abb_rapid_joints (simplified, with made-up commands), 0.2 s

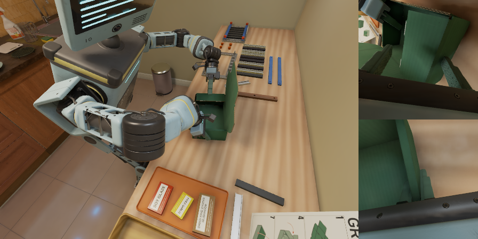R joints 134 26 -126 118 59 -58 101, 508 -113 21, 47 3 -88, 4 -100 -1, 9. L joints 96 50 -72 106 -72 56 -132, 498 101 100, 3 -75 -66, -3 66 -75, 93. Torso joints 407. Base. Camera 503 -587 677, -17 64 -75, 98 18 -7
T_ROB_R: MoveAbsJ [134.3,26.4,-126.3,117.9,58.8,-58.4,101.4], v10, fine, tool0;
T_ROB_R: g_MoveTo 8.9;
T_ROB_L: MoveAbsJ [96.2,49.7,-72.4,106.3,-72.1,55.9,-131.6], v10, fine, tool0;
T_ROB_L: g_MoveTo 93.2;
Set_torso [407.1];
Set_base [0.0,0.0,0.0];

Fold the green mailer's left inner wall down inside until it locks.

T_ROB_R: MoveAbsJ [132.7,26.1,-127.3,118.3,53.4,-59.0,104.8], v40, fine, tool0;
T_ROB_R: g_MoveTo 0.0;
T_ROB_L: MoveAbsJ [95.1,50.4,-72.1,105.6,-71.1,56.1,-133.5], v60, fine, tool0;
T_ROB_L: g_MoveTo 56.2;
Set_base [0.1,0.1,0.0];
